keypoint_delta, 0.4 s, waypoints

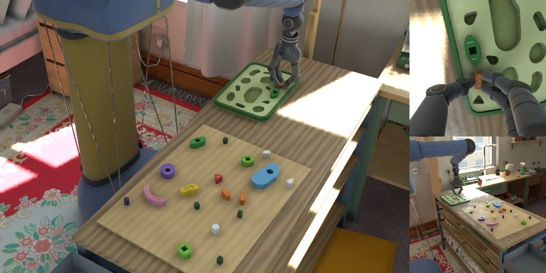R 316 1147 1759, -3 100 1, -72 -3 69, 11, tips 0 -16 176, 15 17 178, -15 17 178. Base. Camera 1185, 1 63 78, 100 -1 0

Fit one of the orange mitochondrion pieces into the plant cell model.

R499501500505499497498499503t500498500i500502500m500502500 B500501500
